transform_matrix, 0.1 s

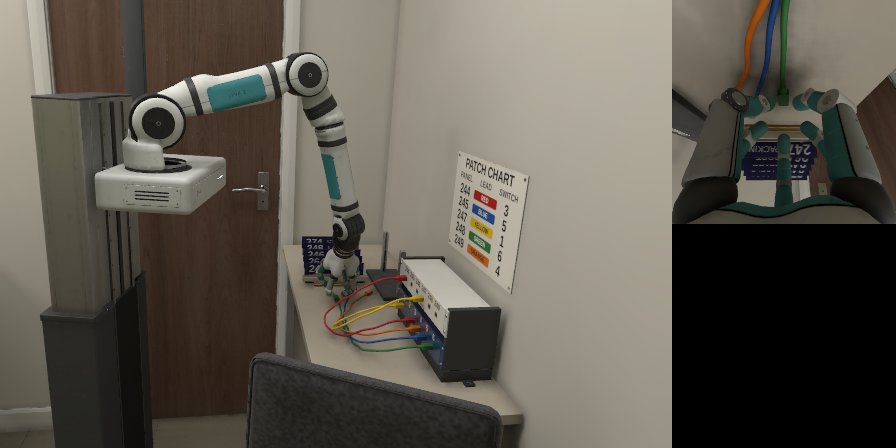R 476 301 45, -10 45 -89, -72 58 37, 46, tips 0 -31 147, 29 -10 147, 17 25 147, -19 26 147, -29 -9 147. Base. Camera 500 -1167 651, -2 96 -27, 100 4 5
matrix: -0.683 -0.724 -0.097 0.476 -0.679 0.581 0.449 0.301 -0.269 0.373 -0.888 0.045; gripper: 0.046; thumb: 0.000 -0.031 0.147; index: 0.029 -0.010 0.147; middle: 0.017 0.025 0.147; ring: -0.019 0.026 0.147; little: -0.029 -0.009 0.147
base: 0.000 0.000 0.000

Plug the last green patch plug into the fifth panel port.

matrix: -0.684 -0.724 -0.092 0.474 -0.678 0.584 0.446 0.310 -0.269 0.367 -0.890 0.028; thumb: 0.000 -0.031 0.146; index: 0.030 -0.010 0.147; middle: 0.017 0.025 0.146; ring: -0.018 0.025 0.147
